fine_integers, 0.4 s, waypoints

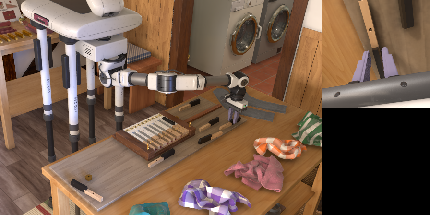R 761 351 43, 0 0 -100, -100 7 0, 22. Base. Camera 1625 -1131 1043, -58 64 -50, 71 70 7
76093,35127,4271,21359,-22992,10,2211,0,0,0

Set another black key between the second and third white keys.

76084,35108,4353,21365,-22995,8,711,-2,8,1
